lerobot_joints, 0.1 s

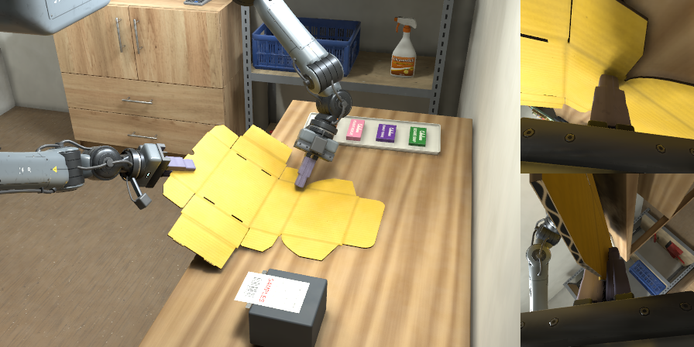R joints 15 46 -93 114 31 -11 -39, 293 -6 104, 58 72 -37, -56 2 -83, 7. L joints 69 16 -129 43 -25 51 67, 523 129 21, -25 -58 -77, 91 14 -40, 0. Torso joints 559. Base. Camera 806 -1051 784, -26 81 -52, 95 30 -2
{"right_j1.pos": 15.1, "right_j2.pos": 46.2, "right_j3.pos": -92.5, "right_j4.pos": 113.8, "right_j5.pos": 30.7, "right_j6.pos": -10.9, "right_j7.pos": -38.8, "right_grip.pos": 7, "left_j1.pos": 69.4, "left_j2.pos": 16.1, "left_j3.pos": -129.3, "left_j4.pos": 43.3, "left_j5.pos": -25.0, "left_j6.pos": 51.3, "left_j7.pos": 67.0, "left_grip.pos": 0, "t1.pos": 559.3, "forward.pos": 0.0, "left.pos": 0.0, "turn_left.pos": 0.0}

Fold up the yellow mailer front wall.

{"right_j1.pos": 22.1, "right_j2.pos": 49.3, "right_j3.pos": -89.0, "right_j4.pos": 120.1, "right_j5.pos": 16.9, "right_j6.pos": -20.6, "right_j7.pos": -22.6, "right_grip.pos": 0, "left_j1.pos": 68.9, "left_j2.pos": 15.9, "left_j3.pos": -129.3, "left_j4.pos": 43.1, "left_j5.pos": -24.9, "left_j6.pos": 50.7, "left_j7.pos": 67.0, "left_grip.pos": 1, "t1.pos": 558.5, "forward.pos": 0.1, "left.pos": -0.1, "turn_left.pos": 0.0}
